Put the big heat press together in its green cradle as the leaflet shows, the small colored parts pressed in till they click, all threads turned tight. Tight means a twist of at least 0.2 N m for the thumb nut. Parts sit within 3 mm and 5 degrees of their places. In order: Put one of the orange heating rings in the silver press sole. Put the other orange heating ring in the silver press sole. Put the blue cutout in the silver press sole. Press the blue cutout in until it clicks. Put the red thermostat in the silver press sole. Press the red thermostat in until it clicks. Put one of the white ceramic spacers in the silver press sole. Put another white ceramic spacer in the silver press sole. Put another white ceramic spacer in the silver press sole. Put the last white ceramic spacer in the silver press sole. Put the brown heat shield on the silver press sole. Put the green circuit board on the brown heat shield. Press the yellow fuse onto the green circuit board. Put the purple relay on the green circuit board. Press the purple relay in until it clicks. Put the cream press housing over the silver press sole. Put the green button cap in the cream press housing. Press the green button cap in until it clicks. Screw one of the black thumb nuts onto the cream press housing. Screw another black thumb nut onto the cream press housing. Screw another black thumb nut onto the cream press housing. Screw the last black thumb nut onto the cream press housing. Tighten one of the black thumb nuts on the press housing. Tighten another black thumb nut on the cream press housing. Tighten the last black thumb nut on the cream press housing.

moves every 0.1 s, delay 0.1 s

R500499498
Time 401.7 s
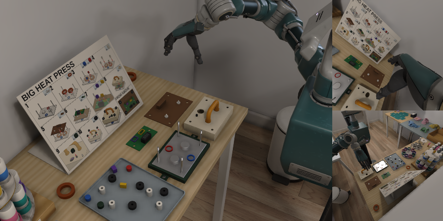C542 R511686521501600499411501546096t515488623i521606624m504606625r487607622l472604602e592667559

R501498498
R501495499e501496500
R501490499e502491501
R500485499e502486501
R500480498e501481500
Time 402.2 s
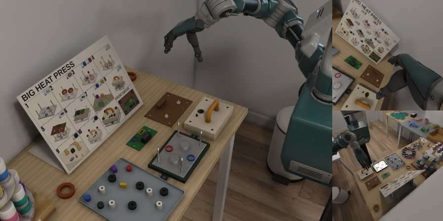C542 R511682521501600499411501546096t515488623i521606624m504606625r487607622l472604602e592663559

R500476498e500479500
R500471498e500476500
R501474498e501477500
R501477499e501480500
R501481499e501482501
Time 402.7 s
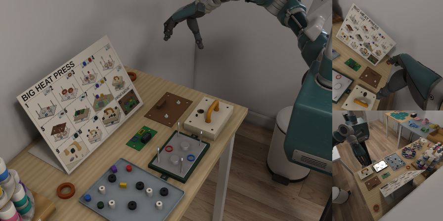C542 R511670521501600499411501546096t515488623i521606624m504606625r487607622l472604602e592654559

R500479499e501480501
R500476498e501477500
R500478498e501479500
R501480498e501481501
R501480498e501480501
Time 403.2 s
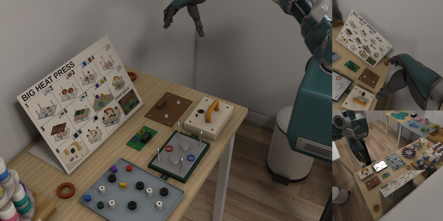C542 R511659521501600499411501546096t515488623i521606624m504606625r487607622l472604602e592641559

R501476498e501478501
R500476498e501477500
R500477498e501479500
R500481499e502482501
R501478499e501480501
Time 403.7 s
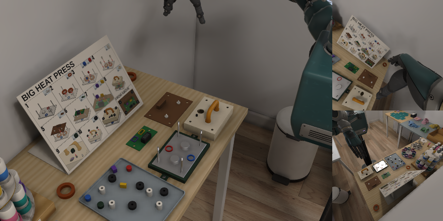C542 R510648521501600499411501546096t515488623i521606624m504606625r487607622l472604602e592632559

R501477498e502478501
R501475498e501477500
R500478498e501479500
R500479498e501480500
R500481498e501482501
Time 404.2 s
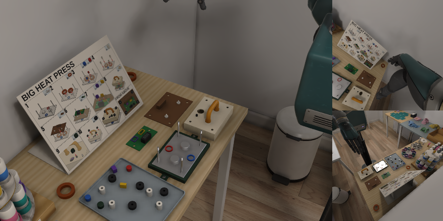C542 R510636521501600499411501546096t515488623i521606624m504606625r487607622l472604602e592619559

R501478498e501480501
R501477498e502478501
R501478498e503478501
R501482498e503481501
R500487499e502486501
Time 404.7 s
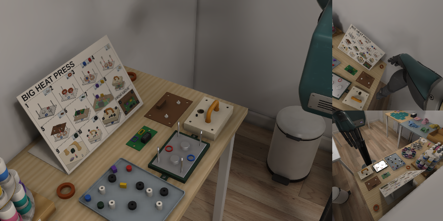C542 R511627521501600499411501546096t515488623i521606624m504606625r487607622l472604602e592610559

R500493499e503491501
Re502499501
R501499498
hold
hold
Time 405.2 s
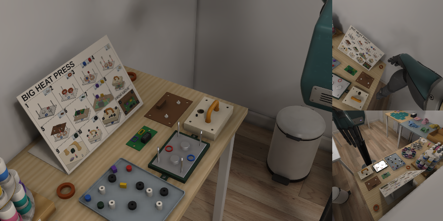C542 R510624522501600499411501546096t515488623i521606624m504606625r487607622l472604602e592606559

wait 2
R500501496499500500500
R500503492496499500500
R500507487493498500500
R500509483489497501500
R500511477485496501500
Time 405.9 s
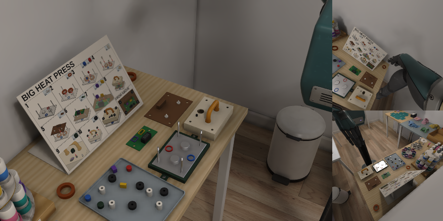C542 R510626518501600492411504545096t515488623i521606624m504606625r487607622l472604602e592607559

R501512473481496501500
R502512468478496500500e508515503
R503510464474497500500e510515503
R504506460470497500500e511517503
R506502459466499499500e513522503
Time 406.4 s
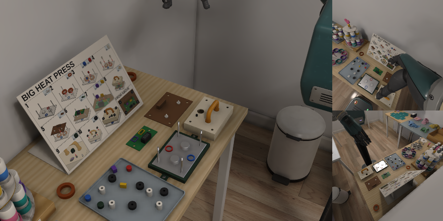C542 R511632502502590456408519535096t515488623i521606624m504606625r487607622l472604602e595614560

R508496459463500498500e514523502
R508490461459502497500e517524502
R508481465456504496500e519522501
R506474471453506494500e518523500
R502464479452509493500
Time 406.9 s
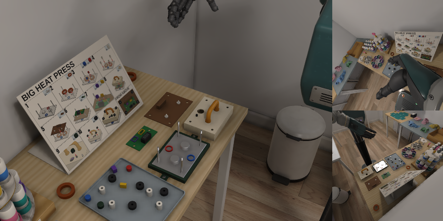C542 R515625481502540408411542516096t515488623i521606624m504606625r487607622l472604602e601625561

R497457488450511492500
R492450499449511492500
R487447511447512492500
R484447524446513491500
R483451536445512489500
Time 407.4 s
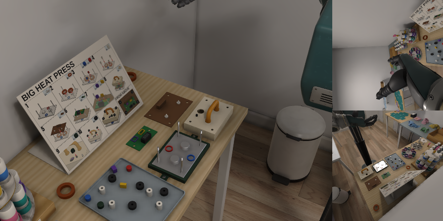C542 R510598481483455412418556487096t515488623i521606624m504606625r487607622l472604602e607635560

R483460547445512488500
R483472557444512487500
R484486565443513486500
R486502570443513486500e505522492
R489518571444513486500e505524491
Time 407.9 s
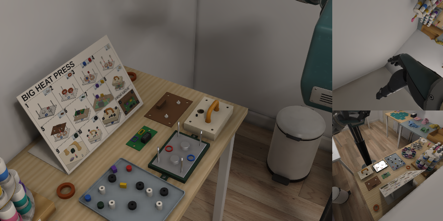C542 R500583517452412501423541451096t515488623i521606624m504606625r487607622l472604602e610645558

R492534568445513485500e506523491
R498546564446513485500e507520491
R504557557447514485500e508519491
R509567549448515484500e508518491
R515573540448516485500
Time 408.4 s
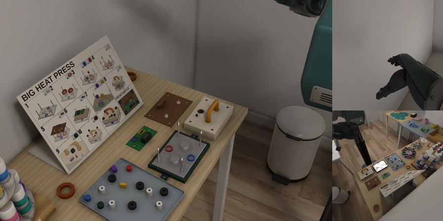C542 R499610552445467576417511445096t515488623i521606624m504606625r487607622l472604602e614655553

R519576532446517487500
R522577525443519490500
R523571517443520494500
R522562509447521497500e501518489
R520552503453521499500e500515490
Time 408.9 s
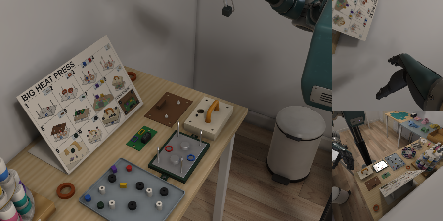C542 R511650564473556578404485477096t515488623i521606624m504606625r487607622l472604602e616665547

R518544500458521499500e500514490
R516538496462520500500e499514489
R515533494466519500500e500512491
R514528492470517499500e500511492
R512524492474515499500e500509492
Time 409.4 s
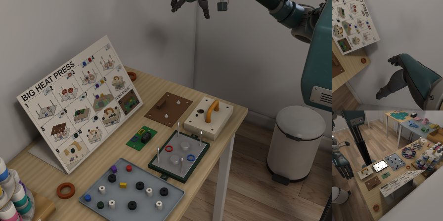C542 R520671561493594533404485523096t515488623i521606624m504606625r487607622l472604602e616672542

R511519492478514499500e500507493
R510516493482512498500e501506494
R508512493486510498500e500505495
R506508494489508499500e500504496
R504506495493505499500
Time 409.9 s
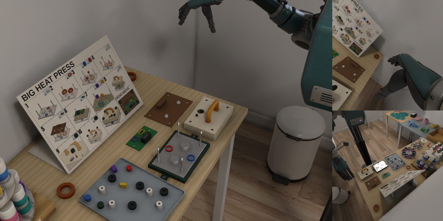C542 R525680557500600503410498544096t515488623i521606624m504606625r487607622l472604602e616675539

R502502497496502500500
R501500498
R501499498500500500500
hold
R500499499
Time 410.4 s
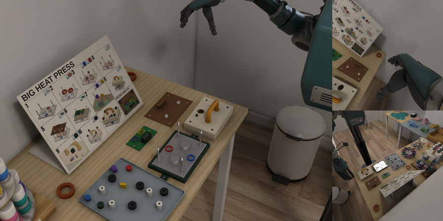C542 R526680556500600500411500546096t515488623i521606624m504606625r487607622l472604602e616676539

R500499499
Ri499500500m500490500r500497501
Ri497500500m500466493r500476499l501488505
Ri495500500m501445471r501442481l504457504
Ri495500500m502452457r502441455l507438480
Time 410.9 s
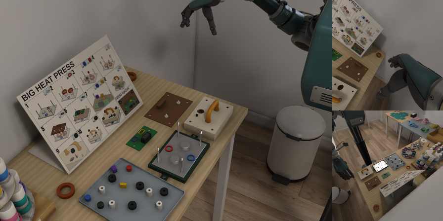C542 R525680557500600500411500546091t515488623i519606624m504582622r487590622l473596606e616676539

Rm502474462r503463450l506451456
Rm501493480r501490468l503479457
Rm501497492r501499490l500498479
Rm500500495r500500498l500500495
Rm500500496r500500498l501500498
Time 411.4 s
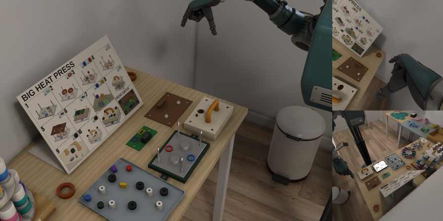C542 R526680557500600500411500546072t515488623i515605624m506543576r490540571l478538563e616676539

Rr500501496l500501496 B503502500
Rl500501497 B511507500
Rr500500498 B523514500
B534521500
B543526500
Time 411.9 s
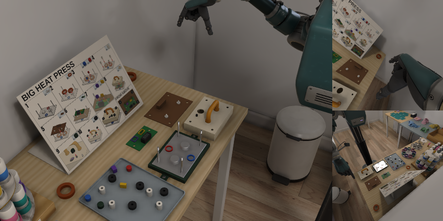C542 R518680556499600500411500546072t515488623i515605624m506544574r490540567l479539560e607676538

B548530500
B551531499
B550531499
B546528499
B539525500
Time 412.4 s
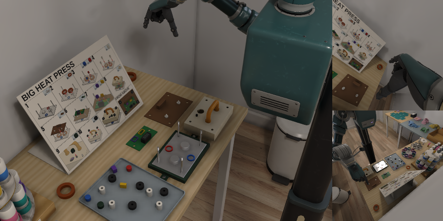C542 R487681554500600500411500546072t515488623i515605624m506544574r490540567l479539560e578676536

B531519500
B520513500
B509506500
hold
hold
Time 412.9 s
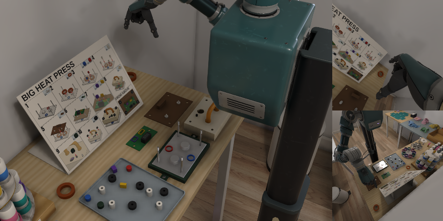C542 R476680553500600500411500546072t515488623i515605624m506544574r490540567l479539560e567676535

hold
hold
hold
hold
hold
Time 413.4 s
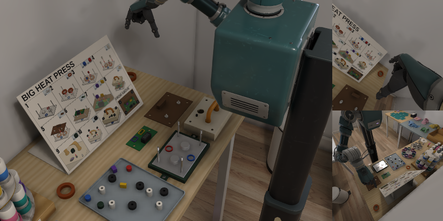C542 R476680553500600500411500546072t515488623i515605624m506544574r490540567l479539560e567676535

hold
hold
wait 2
R498503502t500503501i500491502
R496508507501500500500t500509502i500486502
R492517516t500511501i500486501
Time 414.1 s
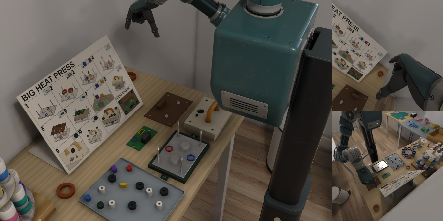C542 R476681554500600500411500546068t515489623i515600625m506544574r490540567l479539560e567676535

R488525523502500499500t500512500i500495500
R484531529502500499500t500509500i500497500
R482534532503500499500t500512501i501485500m500500499r500500498l500500499
R482536534503500499500t500502500i500498500m500500501r500500499l501500500
R482538533503500499500t500512500i500490500m500500499l500500499
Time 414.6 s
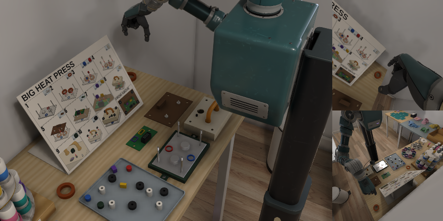C542 R470694566502600502411500546045t515505625i515586626m506544574r490540566l478539559e564676535

R483540531503500499500t500497499i500507499m500500501r500500501l500500501
R485542529503500500500
R487545525503499500500i500507500
R489547521503500500500
R490550516
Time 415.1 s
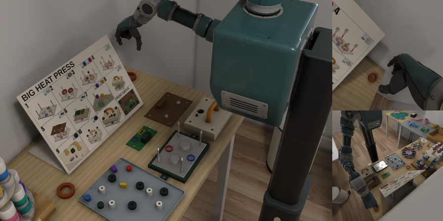C542 R461718583504600506411501545046t515505624i515589625m506544575r490540566l478539560e553677533

R493551512
R496548508
R498542504
R499530501
R500519499501500500500
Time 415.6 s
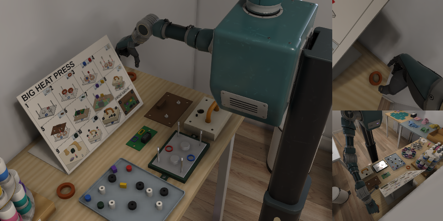C542 R459742589504600507411500546046t515505624i515589626m506544575r490540566l478539560e545679529

R500508498
R500502498
hold
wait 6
R501498498
R501498497
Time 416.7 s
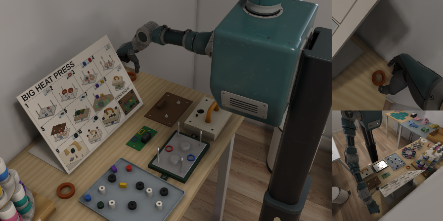C542 R458746589504600508411500546046t515505624i515589626m506544575r490540566l478539560e544679529

hold
hold
hold
R501503499
R502508499
R503517499
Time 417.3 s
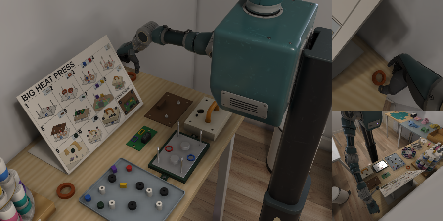C542 R459747588504600508411500546046t515505624i515589626m506544575r490540566l478539560e544679528

R504522499
R503520499
R501513498
hold
R501501498
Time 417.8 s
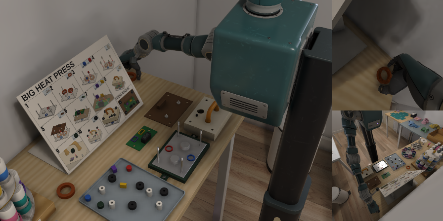C542 R460756588504600508411500546046t515505624i515589626m506544575r490540566l478539560e540679527

hold
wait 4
Rt500507500i500496500
R500499499t500512500i500490500
Ri500489500
Rt500504500i500496500
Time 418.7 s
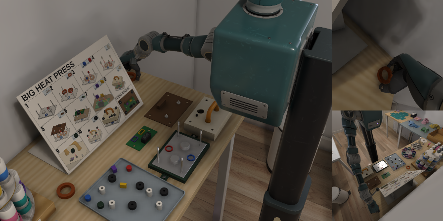C542 R460756589504600508411500546034t515513624i515581626m506544575r490540566l478539560e540679527

Rt500499500
Rt500506500i500493499m500500498r500500498l501500499
Rt501513499i501486498m500500497r500500497l501500497
Rt501517498i501483498m500500497r500500497
Rm500500497r500500497l501500497
R500498499t502520497i502483497m500500497r500500497l501500497
